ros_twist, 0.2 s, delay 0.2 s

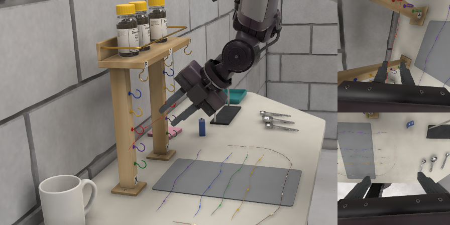R 418 -296 1107, 0 0 -100, 0 -100 0, 110. L 570 -69 1014, 76 -6 -65, -65 -4 -76, 28. Camera 301 915 1338, 26 -92 -30, -97 -25 -5

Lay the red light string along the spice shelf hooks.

right_twist: {linear: {x: 0.000, y: 0.000, z: 0.000}, angular: {x: 0.00, y: 0.00, z: 0.00}}
right_gripper: {position: 0.110}
left_twist: {linear: {x: -0.114, y: 0.015, z: 0.026}, angular: {x: 0.05, y: 0.44, z: -0.01}}
left_gripper: {position: 0.028}
